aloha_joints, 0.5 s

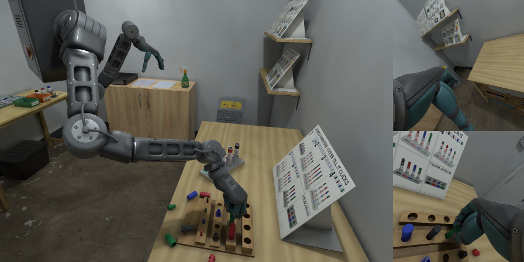R joints -31 37 26 91 9 -63 74, 275 -693 97, -1 0 -100, 16 -99 0, 12, tips 15 32 125, 24 57 125, 6 59 125, -10 40 66. L joints 20 -7 -27 128 -15 -115 18, 454 70 421, 0 0 -100, -100 0 0, 96, tips 15 12 123, 21 -106 124, 4 -106 125, -13 -107 122. Torso joints 569. Camera -189 -1026 669, 59 67 -44, 76 -65 2
[0.344, -0.126, -0.473, 2.241, -0.270, -2.009, 0.310, 1.00, 0.015, 0.012, 0.123, 0.021, -0.106, 0.124, 0.004, -0.106, 0.125, -0.013, -0.107, 0.122, -0.536, 0.647, 0.451, 1.586, 0.149, -1.092, 1.285, 0.12, 0.015, 0.032, 0.125, 0.024, 0.057, 0.125, 0.006, 0.059, 0.125, -0.010, 0.040, 0.066, 0.569]

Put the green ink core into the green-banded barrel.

[0.344, -0.126, -0.473, 2.241, -0.270, -2.009, 0.310, 1.00, 0.015, 0.012, 0.123, 0.021, -0.106, 0.124, 0.004, -0.106, 0.125, -0.013, -0.107, 0.122, -0.555, 0.653, 0.478, 1.625, 0.167, -1.122, 1.273, 0.00, 0.016, 0.042, 0.122, 0.023, 0.052, 0.124, 0.006, 0.057, 0.123, -0.010, 0.040, 0.061, 0.569]
